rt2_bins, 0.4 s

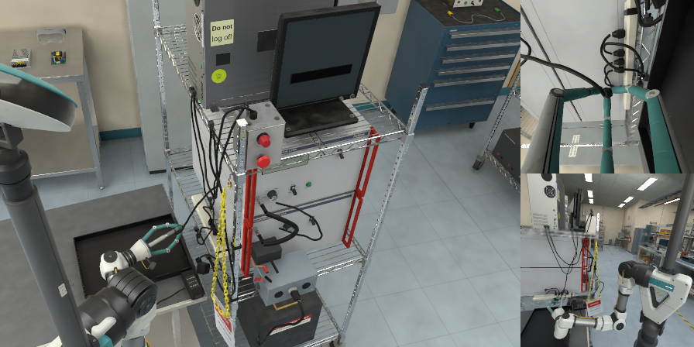R 313 -683 108, -25 -97 5, 55 -18 -81, 16, tips 0 -16 198, 13 9 198, -10 6 198. Base. Camera -617 267 1608, 38 -63 -67, -82 -57 6

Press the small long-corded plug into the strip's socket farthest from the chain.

0 131 114 125 176 121 107 215 128 128 128 127 128 127 129 128 128 128 128 128
